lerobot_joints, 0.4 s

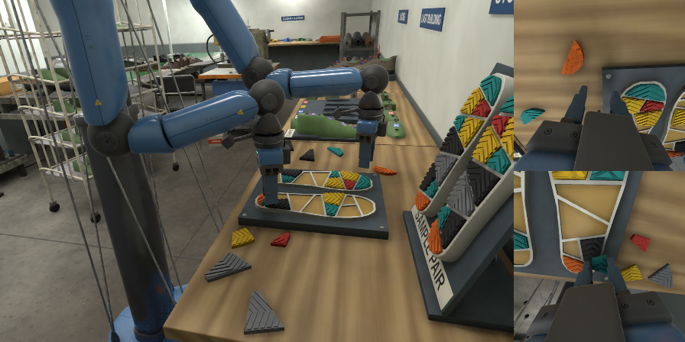R joints -21 -8 114 -1 -106 0, 359 -109 58, 0 -1 -100, 35 -94 1, 30. L joints -7 24 71 0 -95 -5, 579 150 49, 0 -1 -100, -22 -98 1, 44. Torso joints 791. Base. Camera 525 -781 432, -25 88 -41, 97 26 -5
{"right_j1.pos": -21.3, "right_j2.pos": -8.4, "right_j3.pos": 113.8, "right_j4.pos": -0.5, "right_j5.pos": -105.7, "right_j6.pos": 0.4, "right_grip.pos": 32, "left_j1.pos": -7.3, "left_j2.pos": 24.4, "left_j3.pos": 70.6, "left_j4.pos": 0.4, "left_j5.pos": -95.1, "left_j6.pos": -5.5, "left_grip.pos": 47, "t1.pos": 790.9, "forward.pos": 0.0, "left.pos": 0.0, "turn_left.pos": 0.0}

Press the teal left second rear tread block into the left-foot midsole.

{"right_j1.pos": -29.0, "right_j2.pos": -3.6, "right_j3.pos": 108.1, "right_j4.pos": 0.3, "right_j5.pos": -104.3, "right_j6.pos": 13.9, "right_grip.pos": 26, "left_j1.pos": -2.6, "left_j2.pos": 34.8, "left_j3.pos": 49.7, "left_j4.pos": -0.1, "left_j5.pos": -84.4, "left_j6.pos": -29.1, "left_grip.pos": 48, "t1.pos": 791.0, "forward.pos": 0.0, "left.pos": -0.1, "turn_left.pos": 0.0}
